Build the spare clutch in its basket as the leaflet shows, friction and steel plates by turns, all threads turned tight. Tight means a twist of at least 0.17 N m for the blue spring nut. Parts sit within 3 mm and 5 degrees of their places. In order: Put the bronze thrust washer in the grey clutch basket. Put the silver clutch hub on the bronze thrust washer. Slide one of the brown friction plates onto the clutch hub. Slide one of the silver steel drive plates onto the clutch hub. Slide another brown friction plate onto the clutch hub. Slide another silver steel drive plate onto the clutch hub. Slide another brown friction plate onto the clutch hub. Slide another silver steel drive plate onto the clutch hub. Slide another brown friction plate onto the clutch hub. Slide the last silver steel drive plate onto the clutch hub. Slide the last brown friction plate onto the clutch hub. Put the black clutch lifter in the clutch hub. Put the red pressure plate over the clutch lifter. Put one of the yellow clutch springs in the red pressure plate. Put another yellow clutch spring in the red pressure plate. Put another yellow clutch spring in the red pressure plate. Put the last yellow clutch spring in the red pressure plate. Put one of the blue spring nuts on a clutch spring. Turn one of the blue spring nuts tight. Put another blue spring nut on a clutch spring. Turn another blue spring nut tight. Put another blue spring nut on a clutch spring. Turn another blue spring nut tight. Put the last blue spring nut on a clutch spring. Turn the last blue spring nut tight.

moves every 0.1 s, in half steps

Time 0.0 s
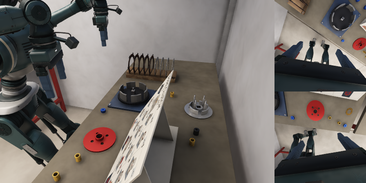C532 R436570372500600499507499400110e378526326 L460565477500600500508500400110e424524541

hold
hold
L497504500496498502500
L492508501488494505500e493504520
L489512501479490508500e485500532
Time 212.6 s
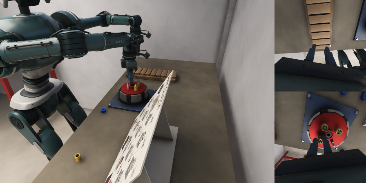C532 R491612455500600500520500402018e448543396 L498603524500600500444500417030e444554575

R500506500
hold
hold
R500500500
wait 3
R500500500500500500524
hold
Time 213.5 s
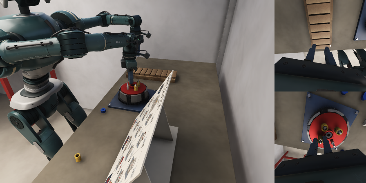C532 R491612455500600500520500402019e448544396 L498603524500600500444500417030e444554575

hold
hold
hold
hold
R500498500
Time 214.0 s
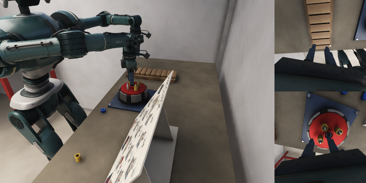C532 R491612455500600500520500402042e448544396 L498603524500600500444500417030e444554575

R501488499
R500478494
R493468483
R485468465
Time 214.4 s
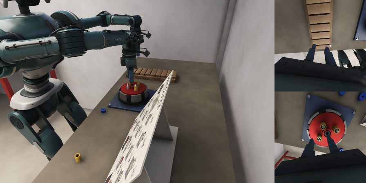C532 R491607453500600500520500402042e447541393 L498604524500600500444500417030e444554575

R474482439
R465500419e481484413
R460512406e471486403
R457518401e466494403
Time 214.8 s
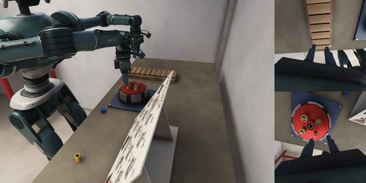C532 R484606437500600500520500402042e443538376 L498603524500600500444500417030e444553575

R456520399499498501500e459498405
R456520399e454498411
R457518401
R457518401
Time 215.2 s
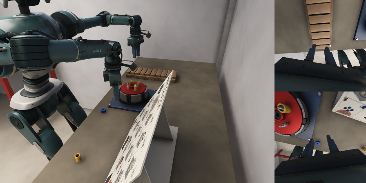C532 R475610415500600500521500402042e433538356 L498603524500600500444500417030e444553575

R456518399
R456520399500498500500
R456520399e425504434
R456518399
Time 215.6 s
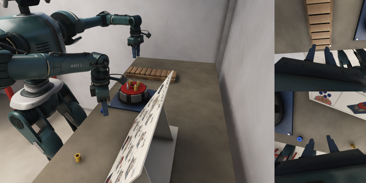C532 R465615394501600500522500402042e418540339 L498604524500600500444500417030e444554575

R457516401
R456518399
R456520399
R457520401
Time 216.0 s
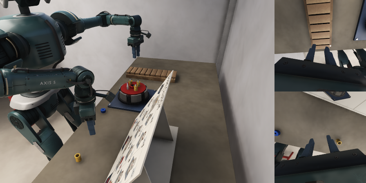C532 R456618372501600500522500402042e398543327 L498603524500600500444500417030e444554575

R459518408e419510474
R465514421
R477510445499500501500
R487506467
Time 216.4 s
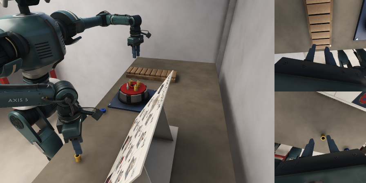C532 R448622355500600500522500402042e384546323 L498603524500600500444500417030e444553575

R495502485
hold
hold
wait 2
R500500503
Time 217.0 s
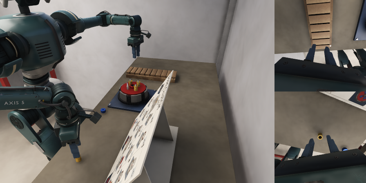C532 R448622353500600500522500402042e383546323 L498603524500600500444500417030e444553575

hold
hold
hold
R497508500
R496518499
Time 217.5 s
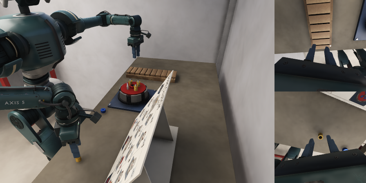C532 R447623353500600500522500402042e383546323 L498603524500600500444500417030e444553575

R494528498
R496534499
R497530500
R500520500
